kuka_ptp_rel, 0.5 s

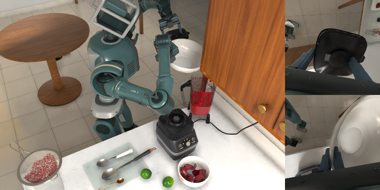R joints 101 38 -65 126 -75 84 -36, 330 -33 335, 17 43 -89, 73 55 41, 8. L joints 117 77 -83 133 100 -104 -19, 344 306 309, 31 7 -95, 92 25 31, 90. Torso joints 490. Base. Camera 317 -1202 1165, -9 74 -67, 100 9 -3

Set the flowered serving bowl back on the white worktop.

R: PTP_REL {A1 -0.55, A2 17.54, A3 1.45, A4 1.26, A5 -0.50, A6 7.15, A7 -10.13}
R: GRIP(0.0)
L: PTP_REL {A1 -0.08, A2 0.21, A3 -0.04, A4 -0.02, A5 -0.09, A6 0.09, A7 -0.23}
L: GRIP(70.0)
